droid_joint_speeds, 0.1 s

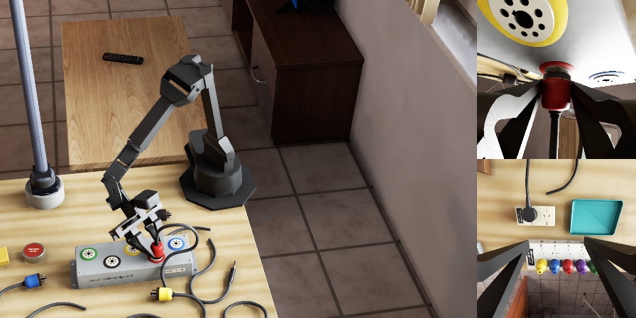R joints 0 -4 99 0 85 1, 396 -470 981, 0 0 -100, 1 100 0, 66. L joints 66 12 119 -52 69 130, 330 237 854, 62 41 -67, -57 82 -4, 31. Camera 1593 -9 2239, -72 25 -65, 29 96 5

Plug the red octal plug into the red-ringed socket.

[0.00, 0.00, 0.00, 0.00, 0.00, 0.00, 0.00, 0.00, 0.03, -0.02, 0.00, 0.02, -0.09, 0.69]
